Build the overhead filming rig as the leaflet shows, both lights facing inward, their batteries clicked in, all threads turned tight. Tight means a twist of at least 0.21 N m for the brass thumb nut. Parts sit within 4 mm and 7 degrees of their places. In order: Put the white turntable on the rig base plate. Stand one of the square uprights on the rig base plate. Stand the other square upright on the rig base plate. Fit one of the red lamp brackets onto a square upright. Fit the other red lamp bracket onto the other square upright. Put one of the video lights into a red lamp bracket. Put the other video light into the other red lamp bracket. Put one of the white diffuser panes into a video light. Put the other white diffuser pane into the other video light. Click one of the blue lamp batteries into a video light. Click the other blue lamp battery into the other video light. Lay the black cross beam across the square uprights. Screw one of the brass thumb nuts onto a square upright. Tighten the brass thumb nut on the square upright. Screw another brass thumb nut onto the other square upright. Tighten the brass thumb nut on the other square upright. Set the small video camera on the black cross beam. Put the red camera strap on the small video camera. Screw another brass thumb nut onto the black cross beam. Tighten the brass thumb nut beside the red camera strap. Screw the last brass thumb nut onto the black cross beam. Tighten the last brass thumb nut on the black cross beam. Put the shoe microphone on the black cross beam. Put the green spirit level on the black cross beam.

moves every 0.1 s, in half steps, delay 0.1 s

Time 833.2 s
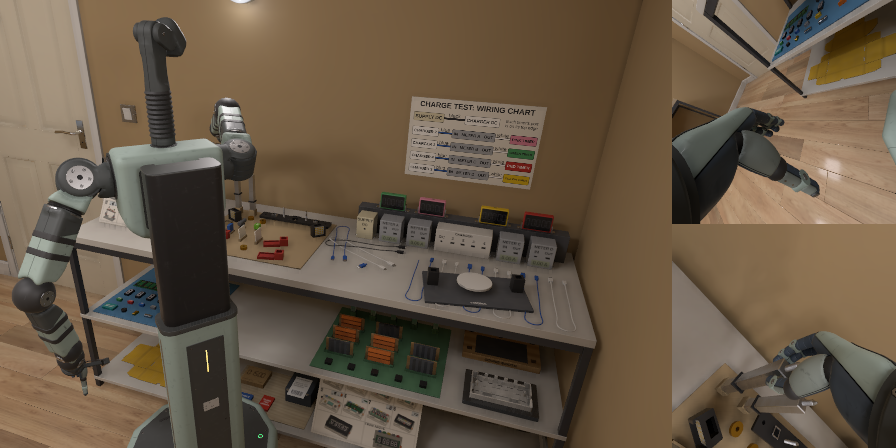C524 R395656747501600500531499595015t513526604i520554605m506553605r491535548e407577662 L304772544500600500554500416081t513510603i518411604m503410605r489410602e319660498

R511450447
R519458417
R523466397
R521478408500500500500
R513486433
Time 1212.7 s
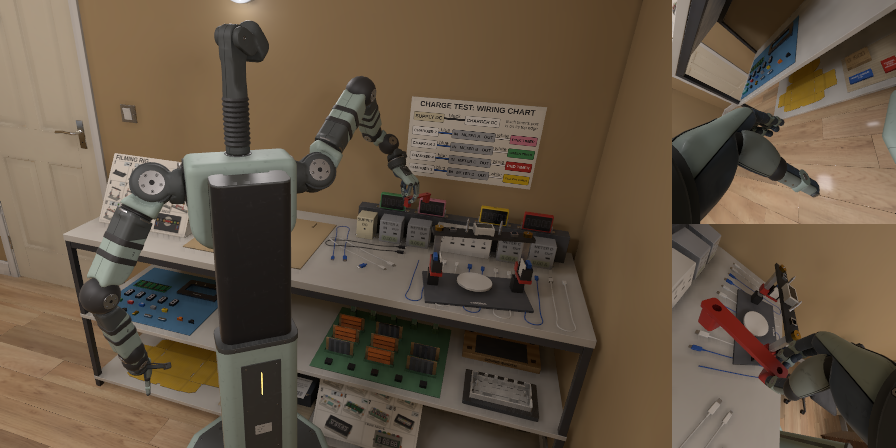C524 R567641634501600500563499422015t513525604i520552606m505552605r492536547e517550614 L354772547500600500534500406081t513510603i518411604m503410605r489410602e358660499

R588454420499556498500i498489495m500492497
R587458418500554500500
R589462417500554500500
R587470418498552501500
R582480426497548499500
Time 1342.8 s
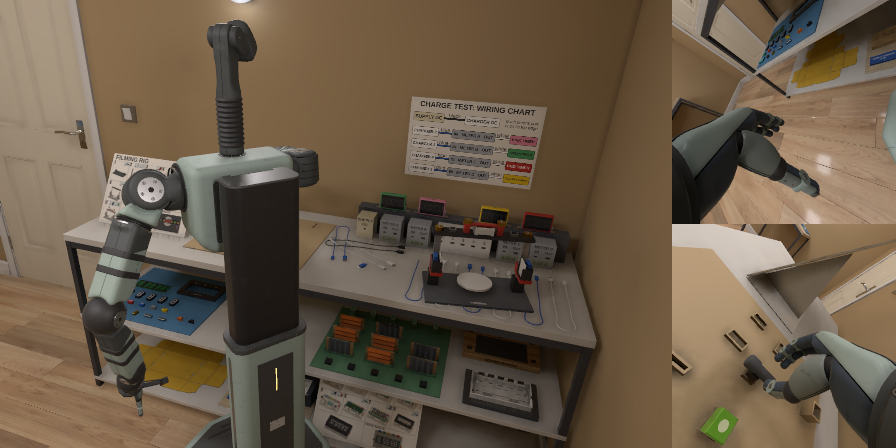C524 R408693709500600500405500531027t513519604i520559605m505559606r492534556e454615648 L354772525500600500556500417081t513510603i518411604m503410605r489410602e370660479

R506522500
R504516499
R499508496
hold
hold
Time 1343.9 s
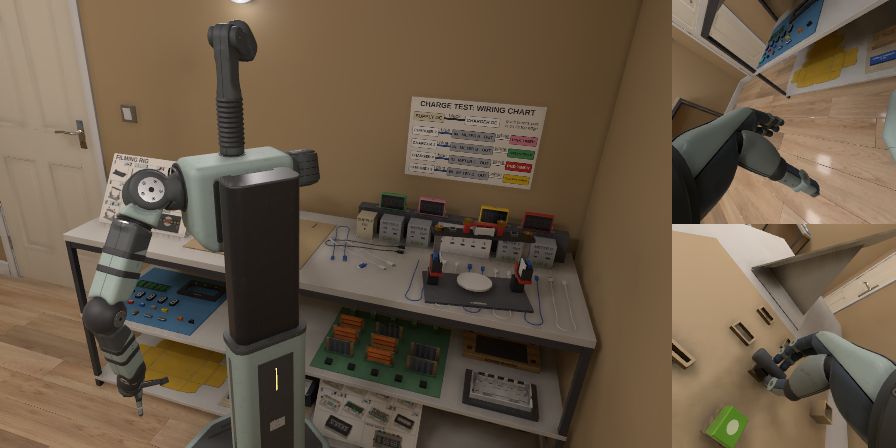C524 R408699709499600500405499530018t513524604i520555605m505554605r492534556e458624647 L354772525500600500556500417081t513510603i518411604m503410605r489410602e370660479

Rt500503500i500495500m500496500
Rt500504500i500495500m500496500
Rt500503499i499499499m500499499r500500499
Rt501511497i499496498m500496498r500500498
Rt502518493i498492497m500493496r500500497
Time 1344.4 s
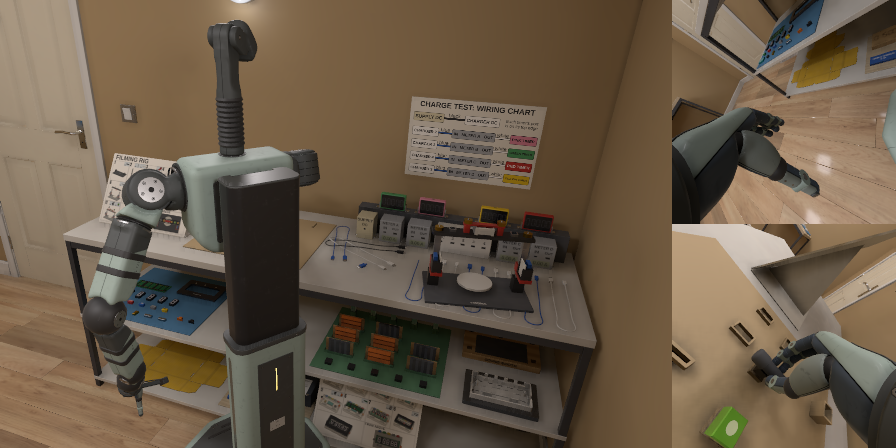C524 R407698709499600500405499530013t513526605i520551605m505551605r492534555e458624647 L354772525500600500556500417081t513510603i518411604m503410605r489410602e370660479

Rt502518493i499491497m500492496
Rt501518493i499490496m499491496r500500498
Rt501517494r500500498
Ri498490497r500500498
Ri498491497r500500498
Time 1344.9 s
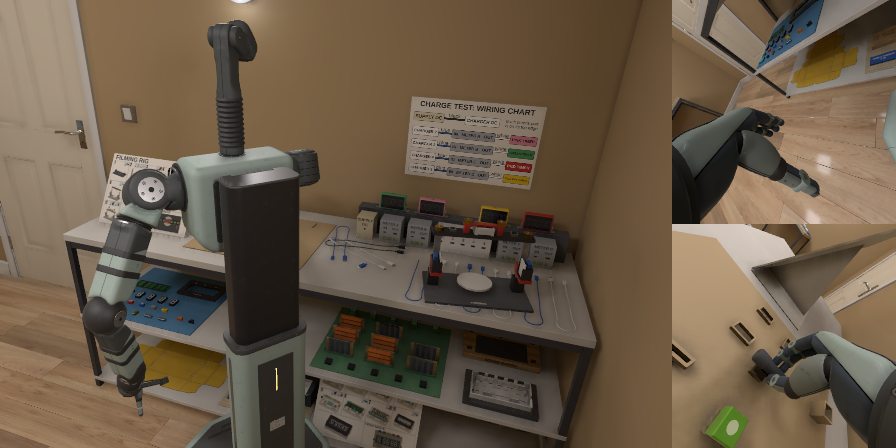C524 R408699709499600500405499530010t513527604i521550605m505550605r492534552e458624647 L354772525500600500556500417081t513510603i518411604m503410605r489410602e370660479

hold
R501488496r500500498e495484505
R501476496e488464509
R501470498e484452510
R503472497r500501498e486456508
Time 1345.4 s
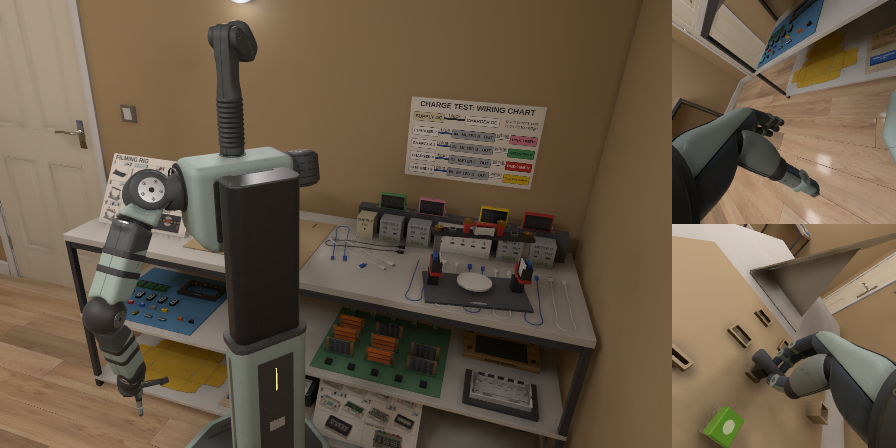C524 R407696709499600500405499530010t513528604i520550605m505550605r492534549e457621648 L354772525500600500556500417081t513510603i518411604m503410605r489410602e370660479

Re491472505
R501492496
hold
Rr499501500
hold
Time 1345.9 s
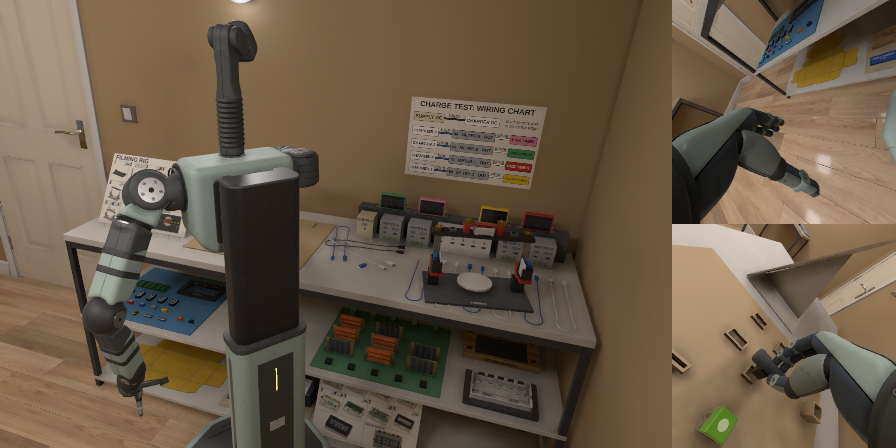C524 R408693709499600500405499530010t513528604i520550605m505550605r491536547e454613649 L354772525500600500556500417081t513510603i518411604m503410605r489410602e370660479

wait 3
R501478498
R501458498
R501448498500500500500
R501454496
R501470496
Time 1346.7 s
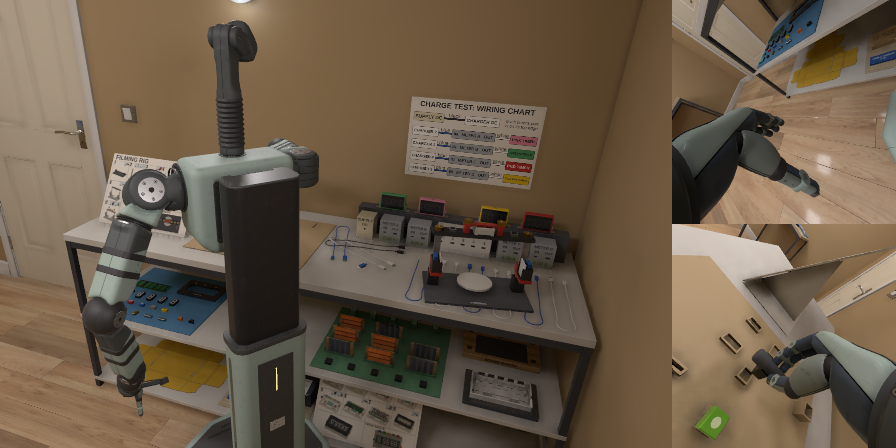C524 R408685709500600500405500531010t513528604i520550605m505550605r491536547e452603649 L354772525500600500556500417081t513510603i518411604m503410605r489410602e370660479

hold
hold
hold
hold
B500500499
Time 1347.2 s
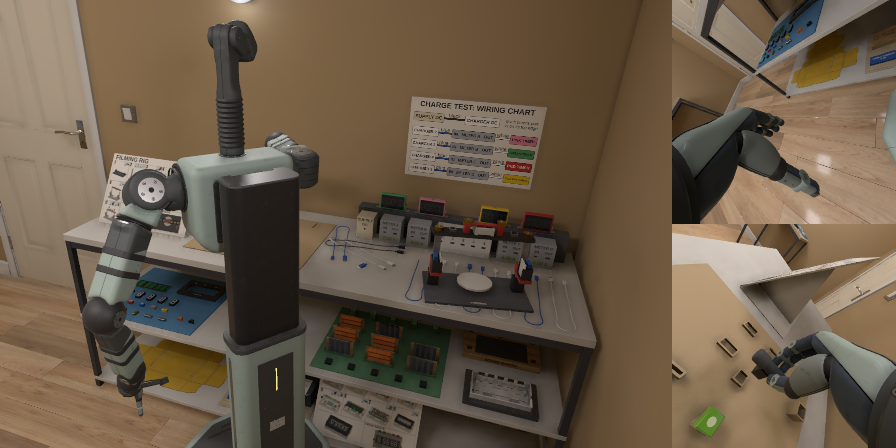C524 R408683709500600500405500530010t513528604i520550605m505550605r491536547e451602649 L354772525500600500556500417081t513510603i518411604m503410605r489410602e370660479

B500500493
B500500481
B500500466
B500500452
B500500441
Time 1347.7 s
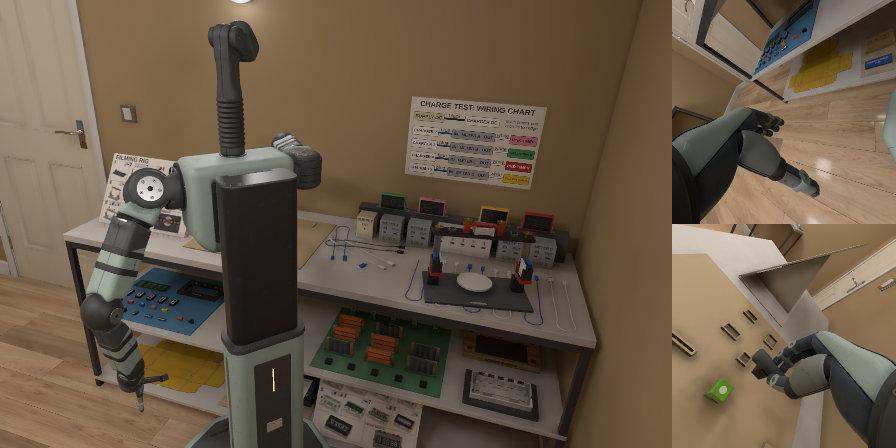C524 R420683710500600500407500537010t513528604i520550605m505550605r491536547e457602648 L353772531500600500551500414081t513510603i518411604m503410605r489410602e367660483

B500500433
B499500428
B499500424
B500500424
B500500427
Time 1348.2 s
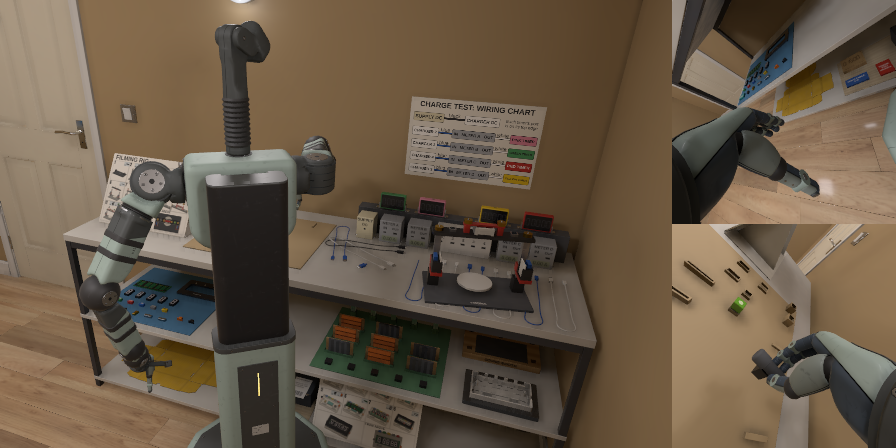C524 R466683710499600500420500560010t513528604i520550605m505550605r491536547e485602641 L355772553500600500527500404081t513510603i518411604m503410605r489410602e356660502

B500500434
B500500442
B500500453
B499500465
B500500480
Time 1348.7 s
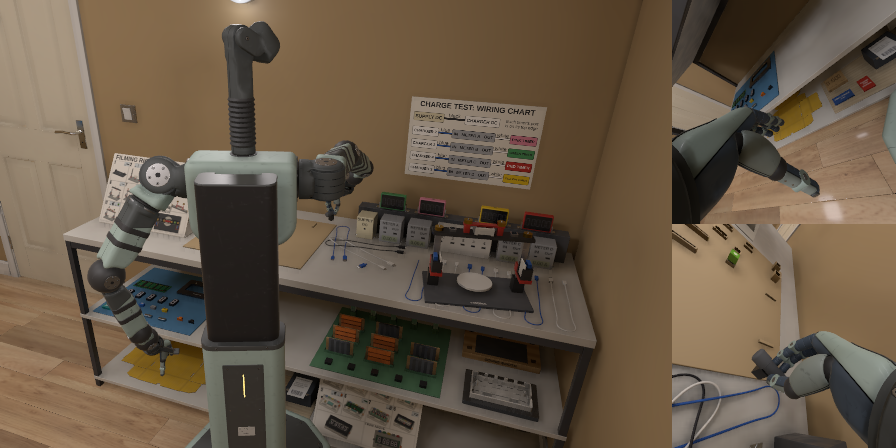C524 R505683700499600500435500576010t513528604i520550605m505550605r491536547e510602626 L362772572500600500504500400081t513510603i518411604m503410605r489410602e351660525

hold
R499498499
Rt503518494i498490497
hold
hold
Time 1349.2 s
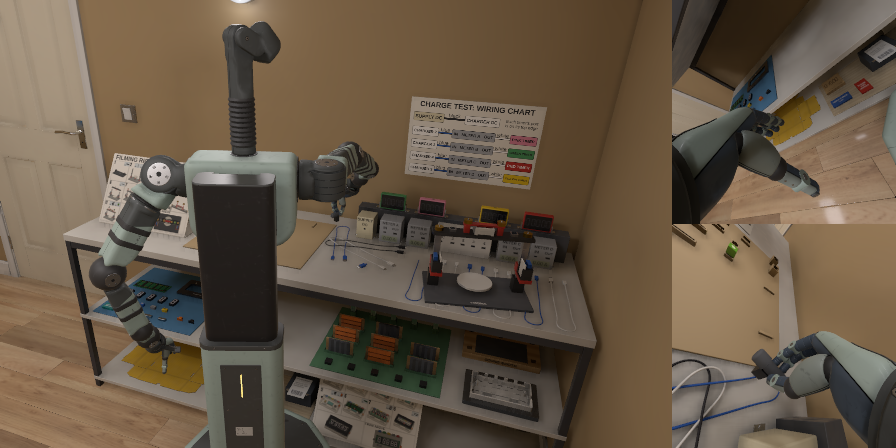C524 R506683699499600500436500577010t513527604i520550605m505550605r491536547e511602625 L362772573500600500503500400081t513510603i518411604m503410605r489410602e351660526

hold
hold
hold
Re510492498
Re517484496
Re518484495
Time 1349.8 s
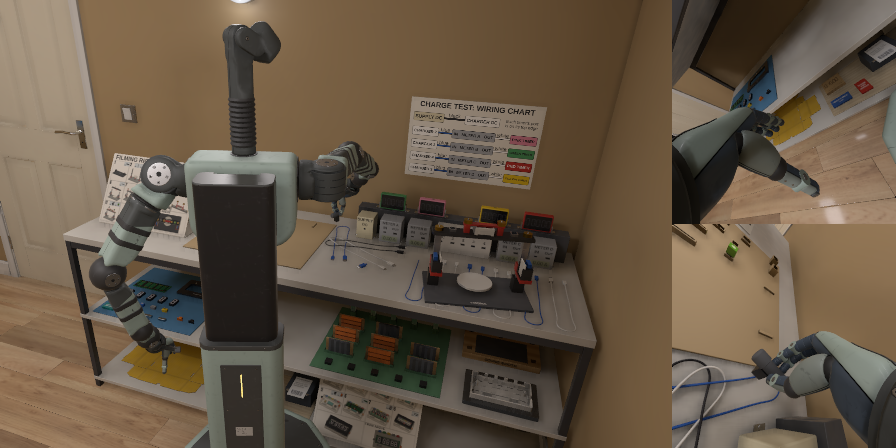C524 R506683699499600500436500577010t513527604i520550606m505550604r491536547e513600625 L362772573500600500503500400081t513510603i518411604m503410605r489410602e351660526

Re520486493
Re524490495
R501498499e522492491
R501498499e524496492
Re522498491
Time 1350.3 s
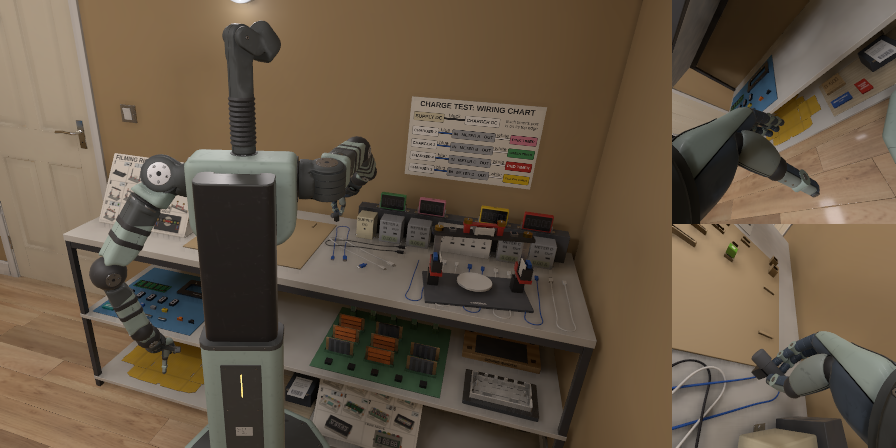C524 R507683699499600500436500577010t513527604i520550606m505550604r491536547e518597624 L362772573500600500503500400081t513510603i518411604m503410605r489410602e351659526

Re521500492
R507488490
R517472478500498500500
R532450459501494499500e539440476
R551432438500492500500t501518493i498490496m500492497
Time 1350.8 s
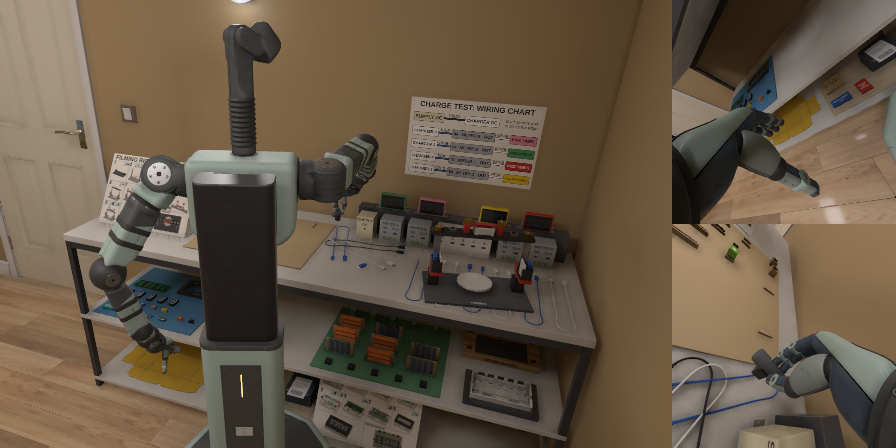C524 R508681697499600500435500576010t513527604i520550606m505550604r491536547e524593621 L362772573500600500503500400081t513510603i518411604m503410605r489410602e351660526

R566426422500488500500
R574430416500486500500
R580438413500484500500
R582446410499482501500
R586452408497482500500
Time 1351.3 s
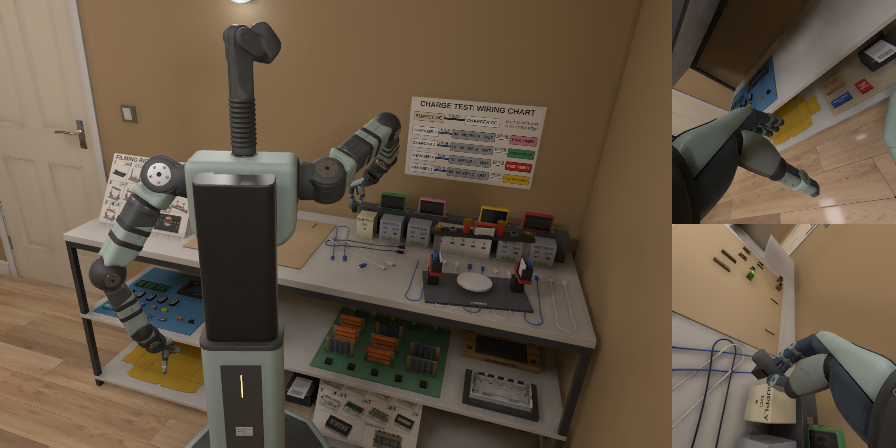C524 R525663678499600501428499569010t512528604i519550605m505550605r491536547e538573606 L362772573500600500503500400081t513510603i518411604m503410605r489410602e351660526

R589458408499480499500
R589462408499480499500
R591464407499478499500
R591466407499478499500
R592466405499476499500
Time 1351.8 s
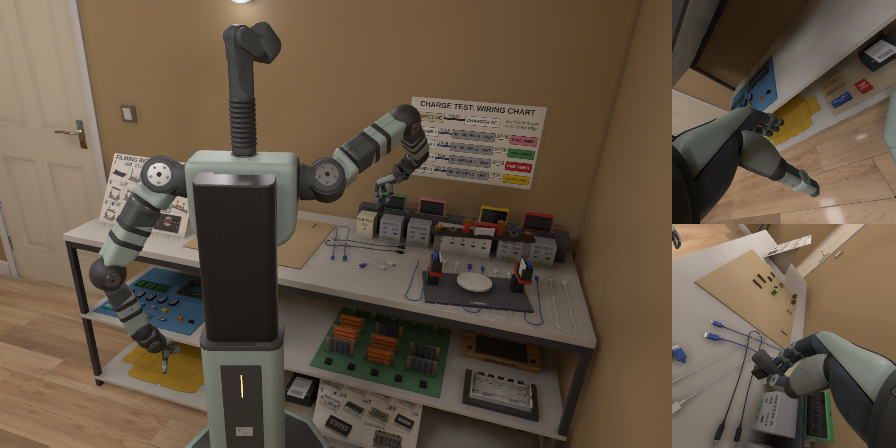C524 R548652655499600501416499555010t512528604i519550605m505550605r491536547e549565589 L362772573500600500503500400081t513510603i518411604m503410605r489410602e351660526

R592466405497476500500
R592464405497476500500
R591462407499476499500
R592462405499474499500
R589464405499474499500
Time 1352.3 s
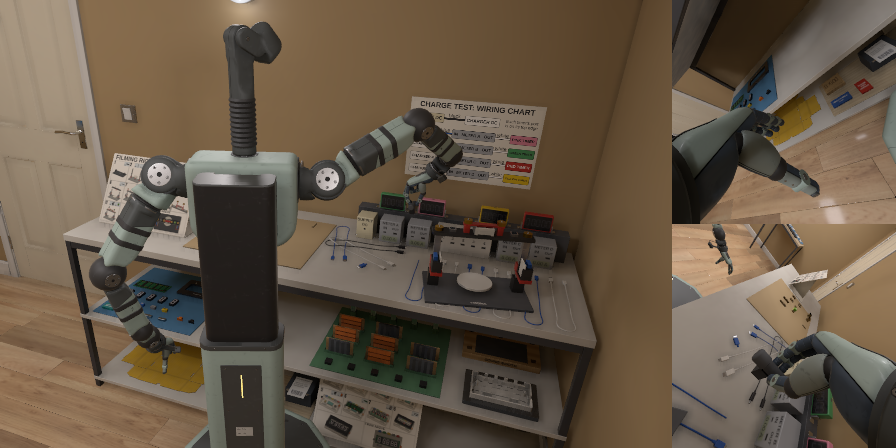C524 R571643631498600500407498536010t512528604i519550605m505550605r491536547e556566575 L362772573500600500503500400081t513510603i518411604m503410605r489410602e351660526

R585468410499474499500
R576476420499476499500
R564490433497480497500
R547502448497486497500
R532512465
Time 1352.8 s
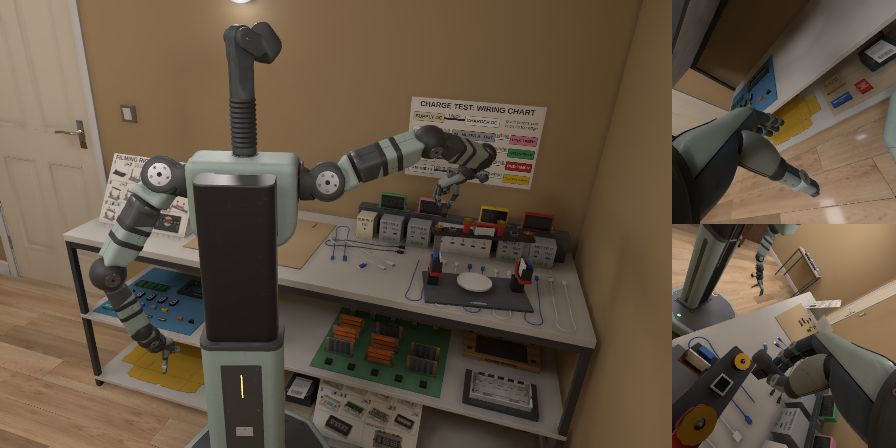C524 R592637610498600500401498514010t512528604i519550605m505550605r491536547e562576566 L362772573500600500503500400081t513510603i518411604m503410605r489410602e351660526

R520520478499498499500
R511522488
R503516494
hold
hold
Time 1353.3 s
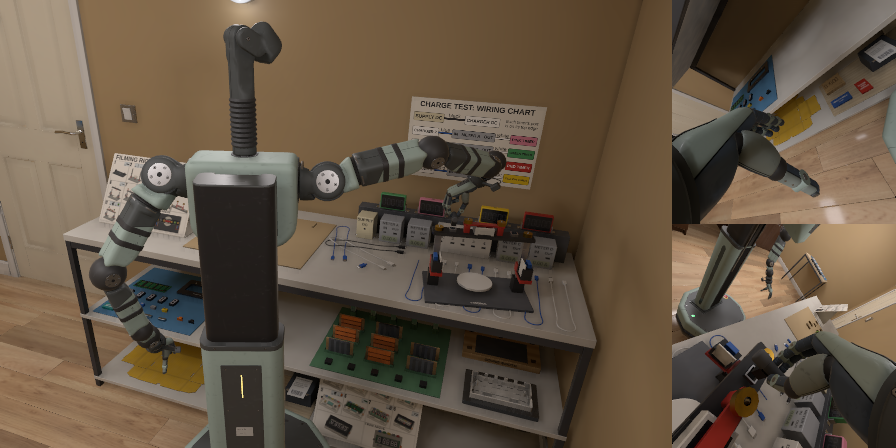C524 R597642604498600499401498511010t512528604i519550605m505550605r491536547e564582566 L362772573500600500503500400081t513510603i518411604m503410605r489410602e351660526

hold
R499498499
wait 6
R497498500
hold
hold
hold
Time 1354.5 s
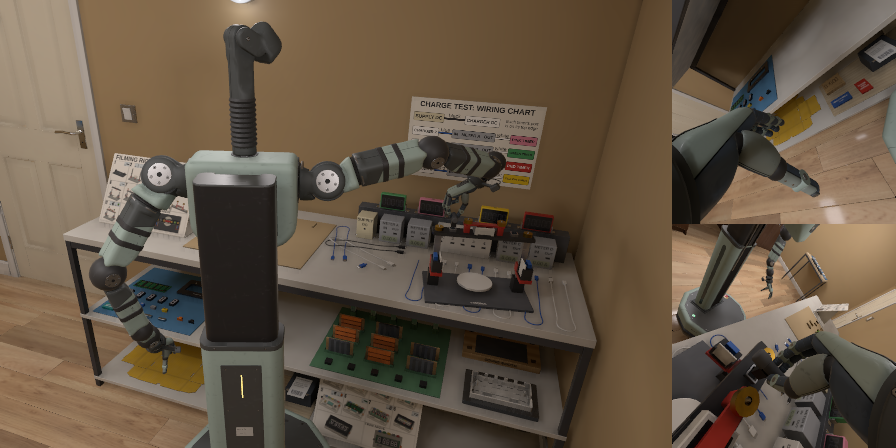C524 R597643605498600499401499511010t512528604i519550605m505550605r491536547e564582566 L362772573500600500503500400081t513510603i518411604m503410605r489410602e351660526

R497504500
R496512502501500501500
R497516500
R499514499
R499512499
R496512499
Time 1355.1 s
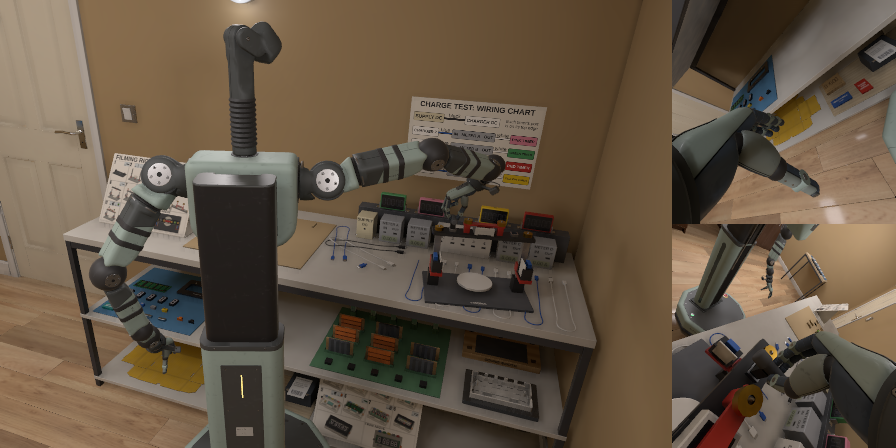C524 R597645605498600500401498511010t512527604i519550605m505550605r491536547e565583567 L362772573500600500503500400081t513510603i518411604m503410605r489410602e351660526

R497506500
hold
hold
Ri500491497m499491496
hold
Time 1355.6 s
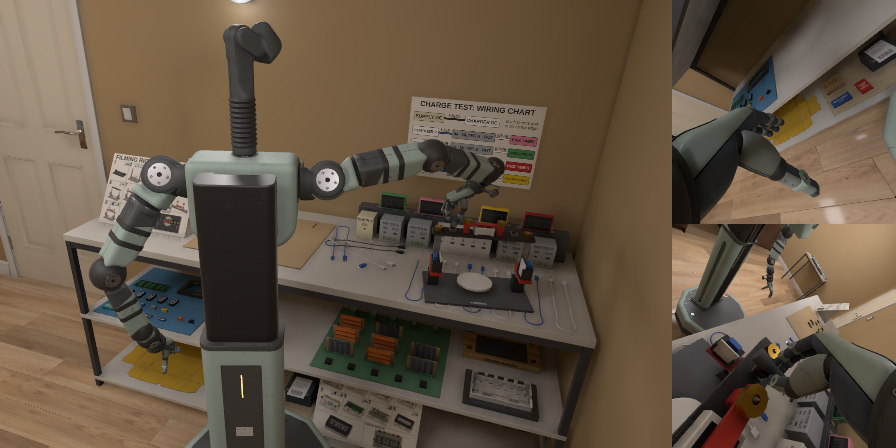C524 R597647605498600500401498511010t512527604i519550605m505550605r491536547e565584567 L362772573500600500503500400081t513510603i518411604m503410605r489410602e351660526

hold
Rt501509497i499496498m500495498
Rt499500500i499500500m501500500
Rt500499500i499501500m500501500
Rm500501500
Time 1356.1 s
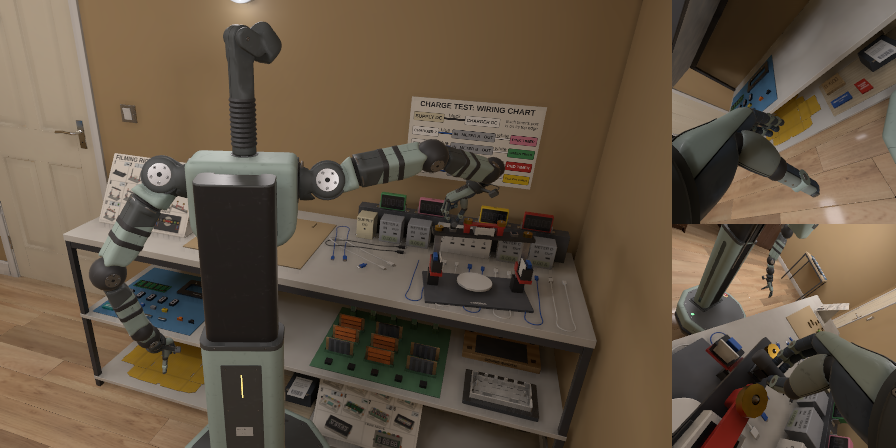C524 R597647605498600500401498511013t512526604i520551605m505551605r491536547e565584567 L362772573500600500503500400081t513510603i518411604m503410605r489410602e351660526

Ri500501500m500501500
Rt500499500i500502500m500501500
Rt500496500i500506500m500505500
Rt500493500i500506500m500506500r500499504
Rt501495500m500505500r501498505
Rt501498500m500503500r501498505
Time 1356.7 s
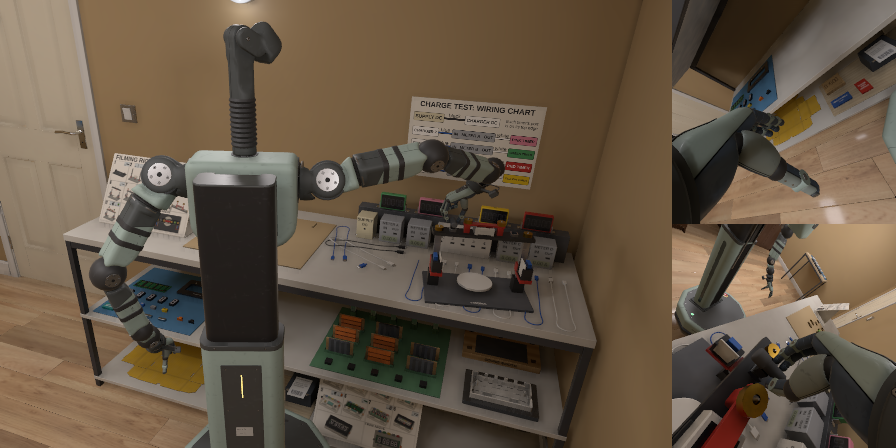C524 R597647605498600500401498511022t512521604i520556605m505556605r491535548e565584567 L362772573500600500503500400081t513510603i518411604m503410605r489410602e351660526

Rr500499504
Rt500501500r500500503
hold
hold
R497478497t500497500i500504500m500504500r500500501
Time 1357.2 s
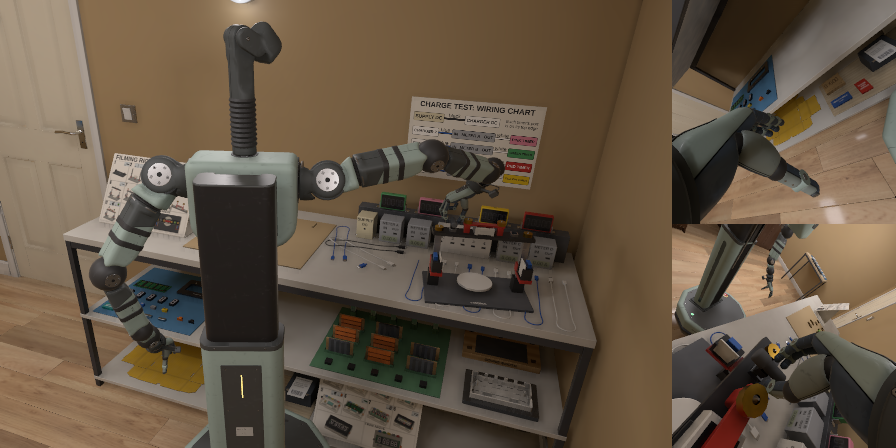C524 R597647605498600500401498511026t513520604i520558605m505559605r492534555e565584567 L362772573500600500503500400081t513510603i518411604m503410605r489410602e351660526

R497458497t500495500i500505500m500505500
R496442499
R496438499
R497438497i500501500
R497448497
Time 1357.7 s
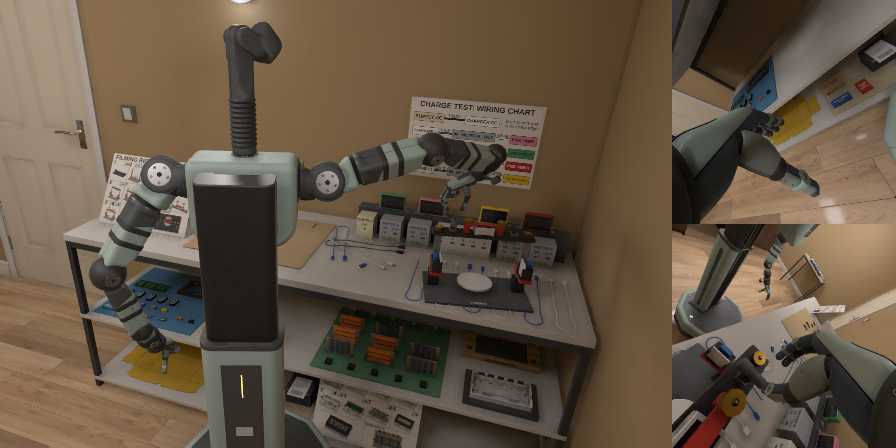C524 R597635605498600500401498511035t513515604i520563605m505563605r492534556e564579566 L362772573500600500503500400081t513510603i518411604m503410605r489410602e351660526

R499468499
R499488499
hold
hold
hold
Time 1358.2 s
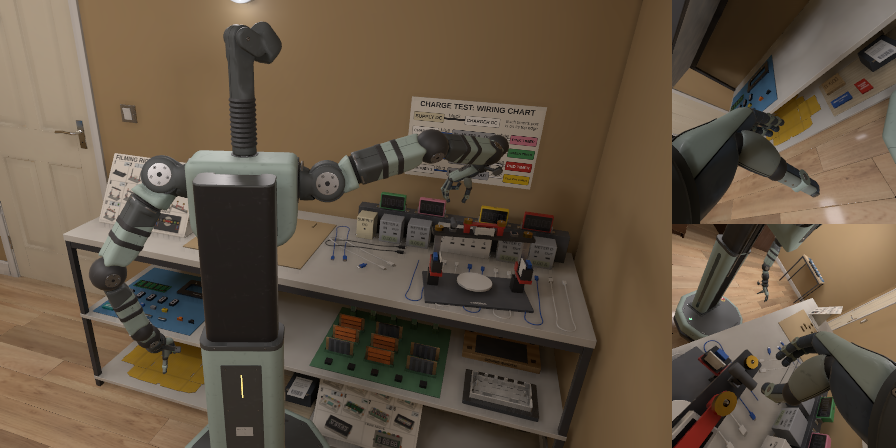C524 R597630605498600500401498511036t513515604i520563605m505564605r492534556e563577565 L362772573500600500503500400081t513510603i518411604m503410605r489410602e351660526

B500500501
B500500510
B500500526
B500500543
B501500556
B501500564
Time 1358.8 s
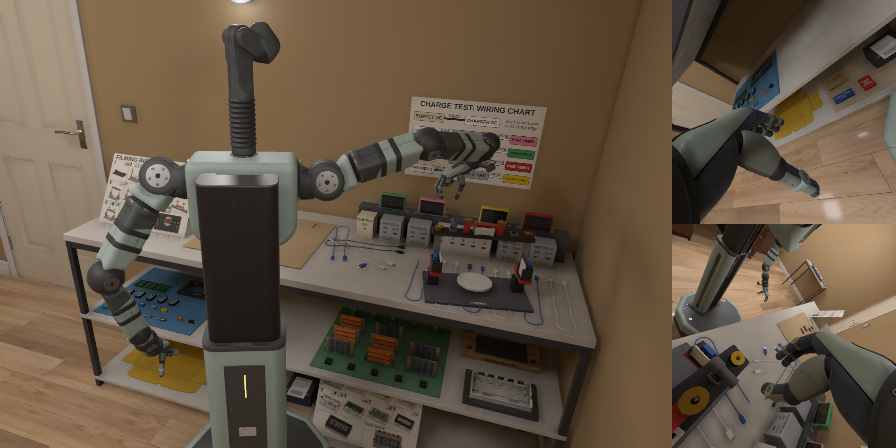C524 R592630615498600500400498504036t513515604i520563605m505564605r492534556e561577573 L360772567500600500510500401081t513510603i518411604m503410605r489410602e352660520

B501499565
B500499559
B500500548
B500500533
B500500515
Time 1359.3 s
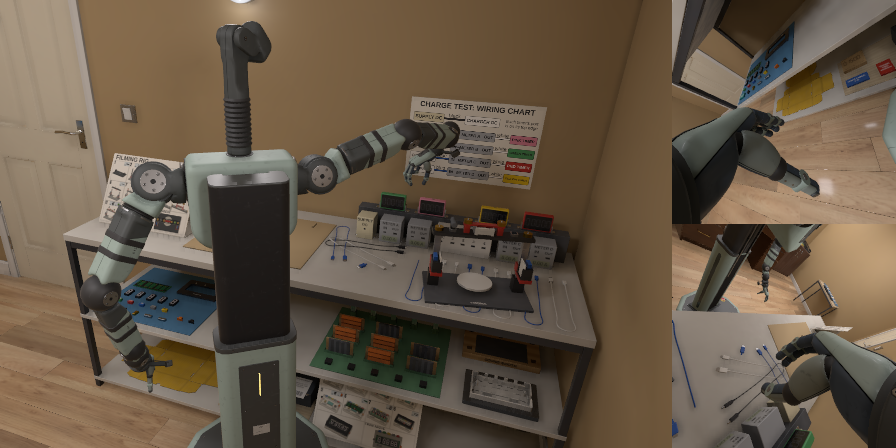C524 R570630647498600499402498483036t513515604i520563605m505564605r492534556e550577599 L355772549500600500531500405081t513510603i518411604m503410605r489410602e357660501

hold
hold
hold
hold
hold
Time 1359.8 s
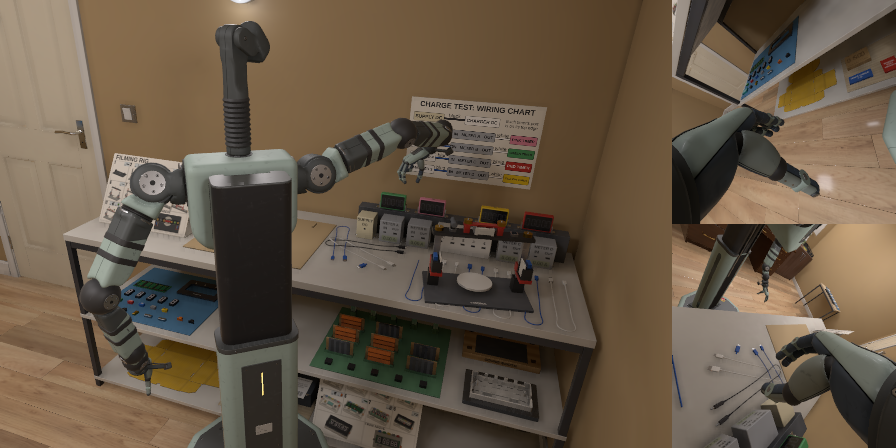C524 R568630650498600499402498480036t513515604i520563605m505564605r492534556e548577601 L355772547500600500534500406081t513510603i518411604m503410605r489410602e358660499

R478494510501510502500e481456499
R464490518501522502500e468426500
R452494525501530497500e466434501
R442500535501534497500e477462504
R436506541499536498500e488488507
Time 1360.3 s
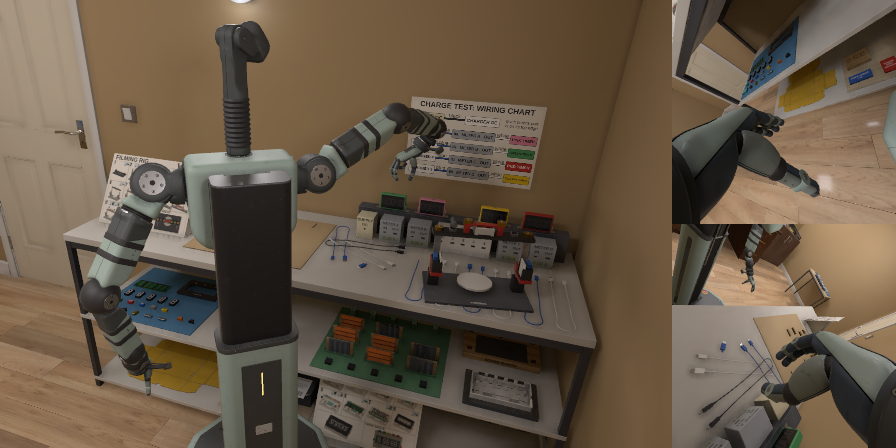C524 R560629655498600500400498496036t513515604i520563605m505564605r492534556e543566601 L354772547500600500534500406081t513510603i518411604m503410605r489410602e358660499

R432510546500536500500e500510509
R428514548500538500500e516534507
R426514549498538501500e526556506
R425516545498536501500e532574503
R425518543497536499500e531578498
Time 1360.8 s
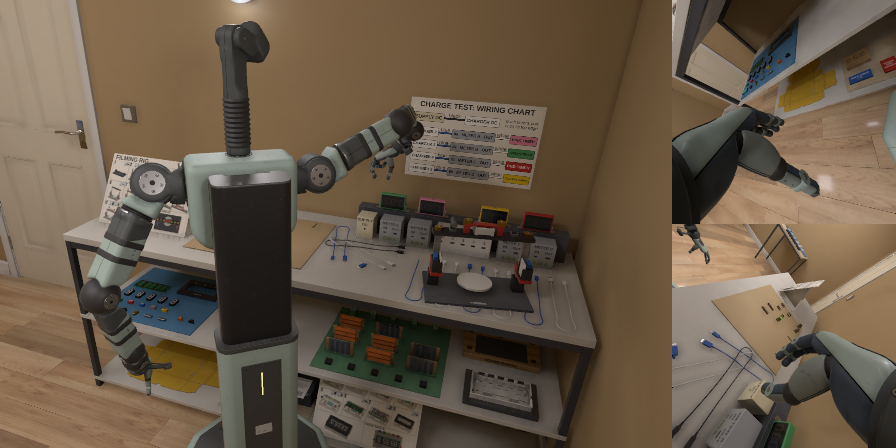C524 R539634669498600500405498532036t513515604i520563605m505564605r492534556e546575603 L355772547500600500534500406081t513510603i518411604m503410605r489410602e358660499

R424518544499538498500e526574497
R410522551500542500500e518564499
R398528556503546501500e507548505
R391532555503548501500e498524513
R389534552503548501500e486498524
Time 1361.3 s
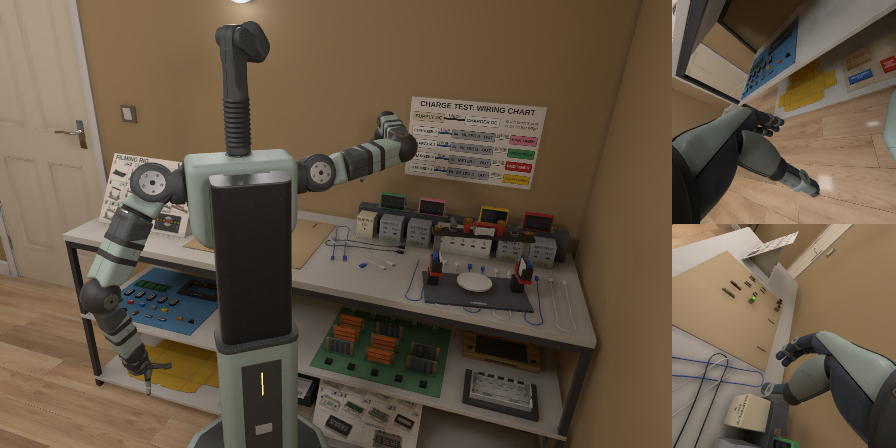C524 R518640681500600500422500562036t513515604i520563605m505564605r492534556e550588604 L355772547500600500534500406081t513510603i518411604m503410605r489410602e358660499

R386536546503548501500e472478539
R385538540501546502500
R382542535501546502500
R381546529501546502500
R379548523501544502500
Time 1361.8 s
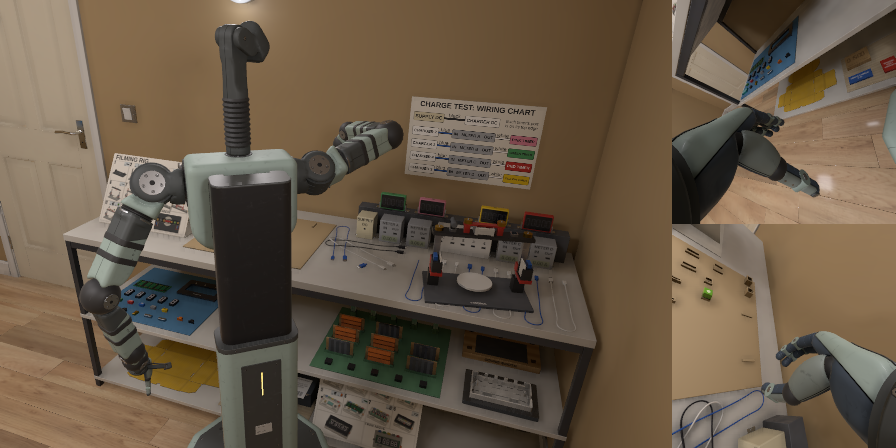C524 R489651693500600500455500590036t513515604i520563605m505564605r492534556e540582615 L355772547500600500534500406081t513510603i518411604m503410605r489410602e358660499

R380550520501544502500
R382552514500542500500
R384554511500542500500e365516570
R387556507501542502500
R390558505501540502500
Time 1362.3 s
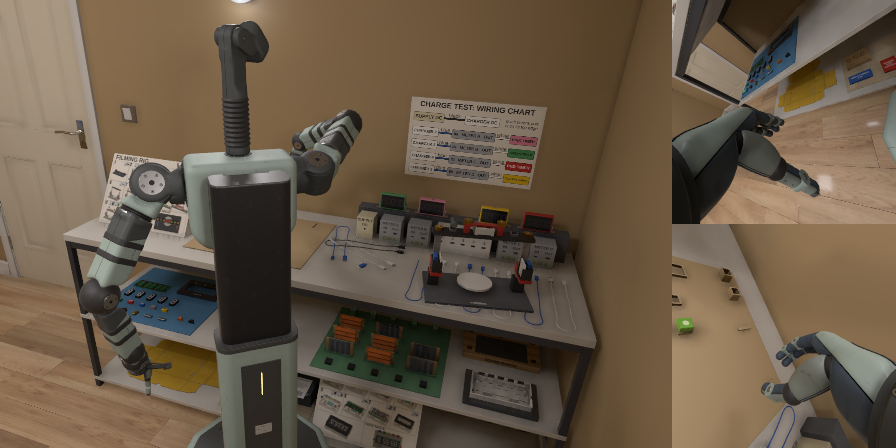C524 R458665698500600500494500600036t513515604i520563605m505564605r492534556e510579636 L354772547500600500534500406081t513510603i518411604m503410605r489410602e358660499

R392562504502540499500
R395566502500538500500
R403568503500534500500
R419566503500528500500
R441556501501516502500
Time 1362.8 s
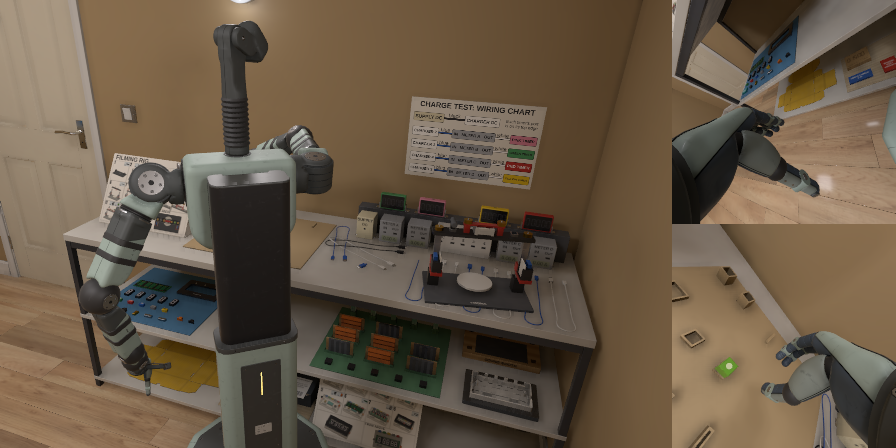C524 R429684699501600499529501596036t513515604i520563605m505564605r492534556e464598640 L354772547500600500534500406081t513510603i518411604m503410605r489410602e358660499

R464544505
R482532505
R494524501
hold
R502502499
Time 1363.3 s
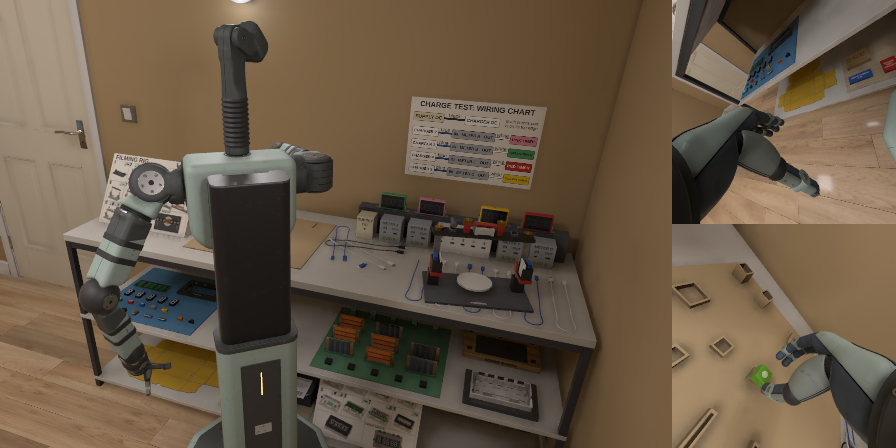C524 R423693700500600499531501595036t513515604i520563605m505564605r492534556e455607636 L354772547500600500534500406081t513510603i518411604m503410605r489410602e358660499

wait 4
R504500500
R507500501
hold
hold
hold
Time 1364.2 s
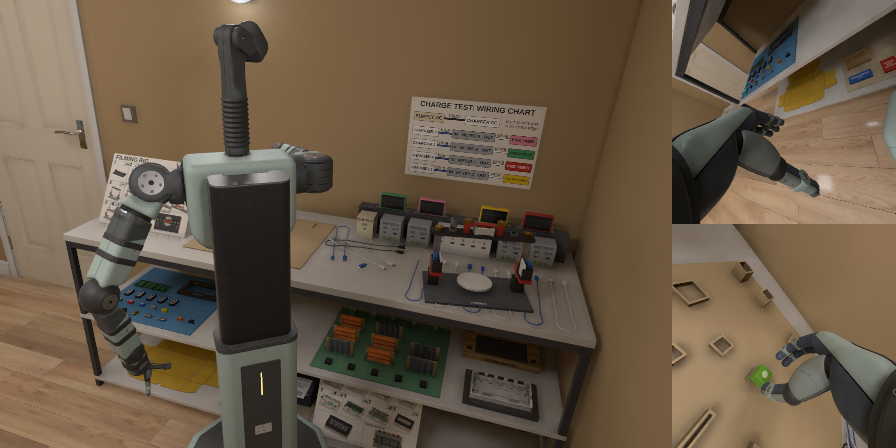C524 R424693701500600500531500595036t513515604i520563605m505564605r492534556e455608636 L354772547500600500534500406081t513510603i518411604m503410605r489410602e358660499

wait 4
R501510497
R500520496500498500500
R500526496
R501526497
R502524499
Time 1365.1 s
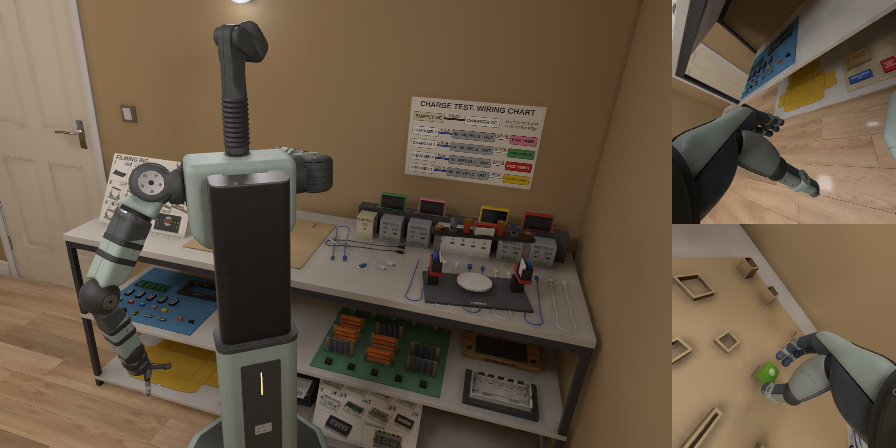C524 R423697700500600500531500595036t513515604i520563605m505564605r492534556e454611635 L354772547500600500534500406081t513510603i518411604m503410605r489410602e358660499

R502520499
hold
hold
R503498498
hold
Rt500502500i500498500m500498500
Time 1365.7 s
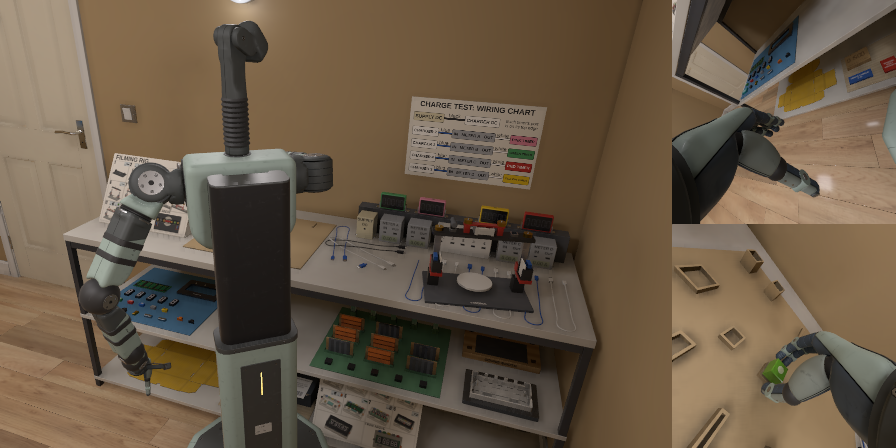C524 R423701700500600500531500595036t513515604i520563605m505564605r492534556e453615634 L354772547500600500534500406081t513510603i518411604m503410605r489410602e358660499

Rt500505500i500495500m500495500
Rt500508500i500492500m500492500
Rt500510500i500490500m500490500
Rt500502500i500499500m500499500
Rt501508498i499496499m500497498r500500498
Rt501515495i499493497m500494496
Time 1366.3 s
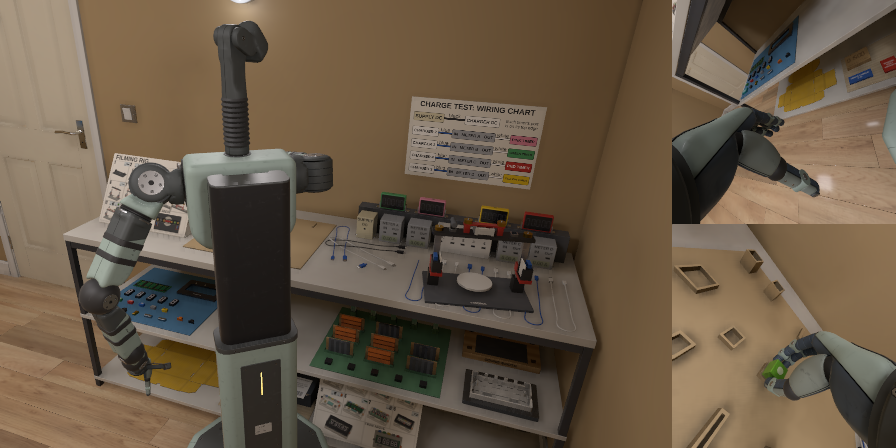C524 R423701700500600500531500595020t513523605i520555606m505555606r492534556e453615634 L354772547500600500534500406081t513510603i518411604m503410605r489410602e358660499

Rt502518494i499491497m500491496r500500497
hold
Ri499491497m499491497r500500498
Rr500500498
Rr500500498
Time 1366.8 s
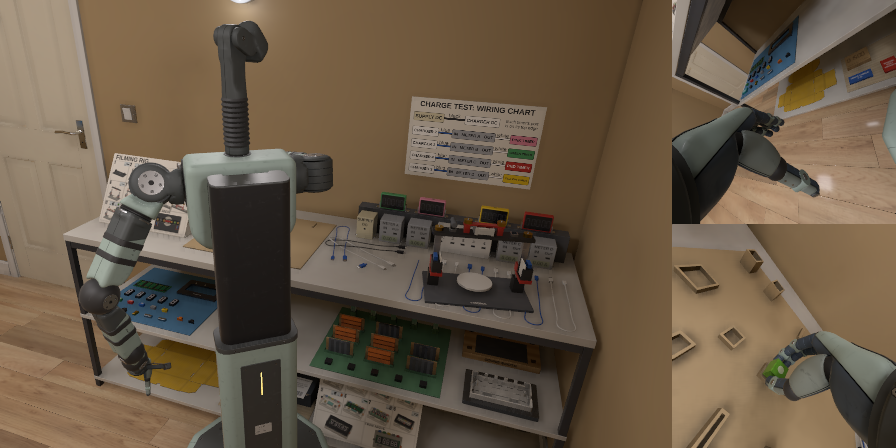C524 R423701700500600500531500595017t513525604i520555605m505554604r492534552e453615634 L354772547500600500534500406081t513510603i518411604m503410605r489410602e358660499

hold
R503496498t501517494r500500498
R502484499
R503470498
R506460490m500492497r500501498
R510454481
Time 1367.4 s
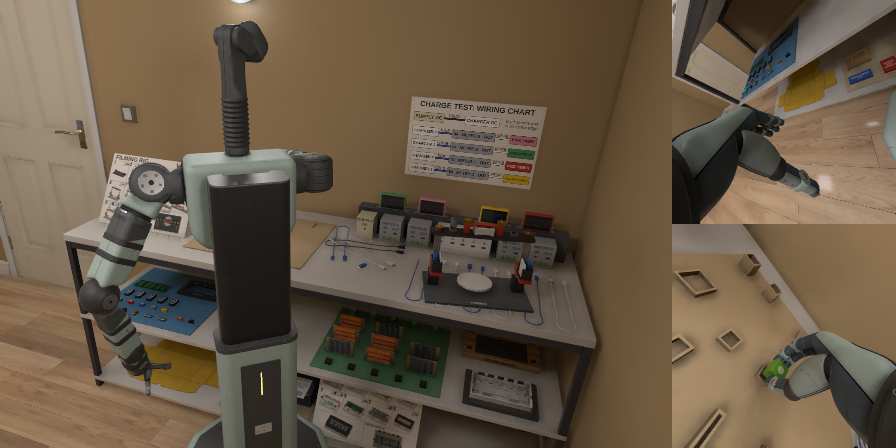C524 R423698700500600500531500595017t513525604i520554605m505554604r492534549e454612635 L354772547500600500534500406081t513510603i518411604m503410605r489410602e358660499

R519454461
R526460448
R524470454r500501500e543466515
R518480467
R510490481
